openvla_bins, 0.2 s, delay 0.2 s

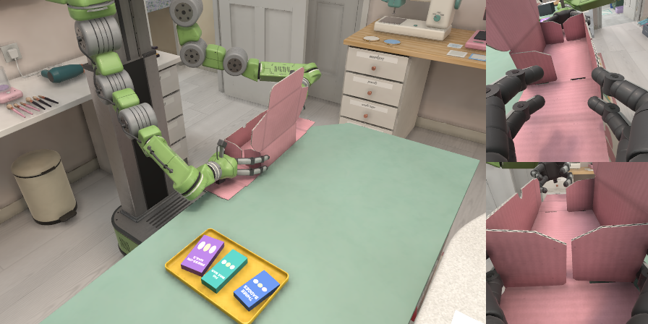R 6 -24 1238, 60 -32 73, 80 32 -51, 126, tips 18 -76 142, 18 81 141, -18 80 141, -18 -76 144. L 151 -195 1434, -48 66 -58, -81 -9 57, 49, tips 19 33 146, 18 -33 147, -18 -33 147, -18 33 147. Base. Camera 1517, -3 -82 -57

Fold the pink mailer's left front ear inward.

128 128 128 128 128 128 255 128 128 128 128 129 128 128 128 128 128 128 128 119 137 121 127 128 128 100 128 128 128 128 128 128 128 128 128 128 128 128 128 128 128
